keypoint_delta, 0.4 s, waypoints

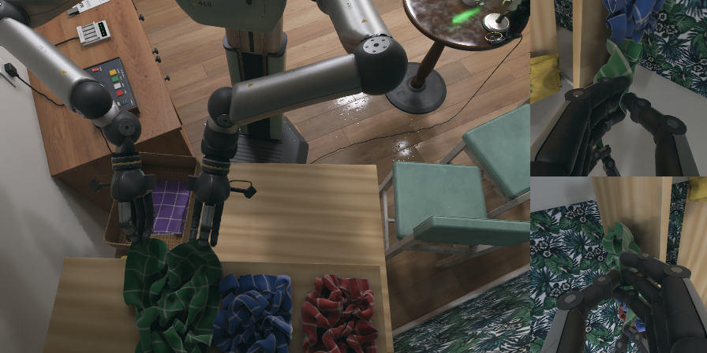R -302 785 182, 7 49 -87, 10 86 49, 0, tips 0 -6 145, 23 11 145, 0 8 149, -23 -4 144. L -154 788 178, -20 50 -84, 15 -83 -53, 0, tips 0 14 146, 23 3 145, 0 -1 147, -23 3 145. Base. Camera 2008, -2 93 38, 100 3 0

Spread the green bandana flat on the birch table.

R485448510500496498500496498t500511495i500500500m500488495r500500500 L498448509499492496498500500t500496499i500501500m500504498r500499500 B500500500
